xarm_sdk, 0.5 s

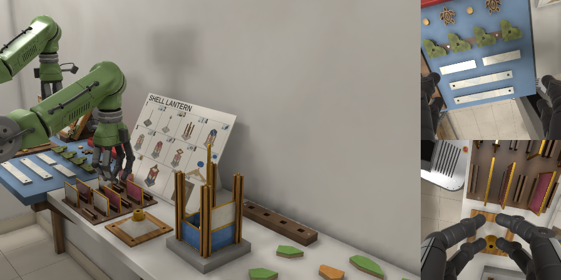R 431 -46 129, 1 0 -100, 89 45 1, 12, tips 18 -14 146, 18 14 147, -18 14 147, -18 -14 147. L 359 402 224, 0 0 -100, 0 -100 0, 126, tips 18 74 147, 18 -74 147, -18 -74 147, -18 74 147. Base. Camera 158 -1080 561, 45 84 -30, 88 -47 1
right.set_servo_cartesian([431.3, -46.2, 129.3, 179.5, 0.2, 116.7])
right.set_gripper_position(78)
right.move_thumb(18.3, -13.7, 146.4)
right.move_index(18.4, 13.8, 146.6)
right.move_middle(-18.4, 13.9, 146.9)
right.move_ring(-18.4, -14.1, 146.7)
left.set_servo_cartesian([358.9, 401.8, 223.7, -180.0, 0.1, 0.0])
left.set_gripper_position(850)
left.move_thumb(18.4, 74.0, 146.6)
left.move_index(18.4, -74.1, 146.5)
left.move_middle(-18.4, -74.1, 146.5)
left.move_ring(-18.4, 74.1, 146.5)
base.move(0.0, 0.0, 0.0)

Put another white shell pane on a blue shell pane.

right.set_servo_cartesian([402.9, 8.8, 75.6, 180.2, 0.2, 104.5])
right.set_gripper_position(75)
right.move_thumb(18.3, -13.5, 146.3)
right.move_index(18.4, 13.9, 146.6)
right.move_middle(-18.4, 14.0, 146.8)
right.move_ring(-18.4, -13.7, 146.6)
left.set_servo_cartesian([358.7, 402.1, 223.6, -180.0, 0.1, 0.0])
base.move(0.2, -0.1, 0.0)
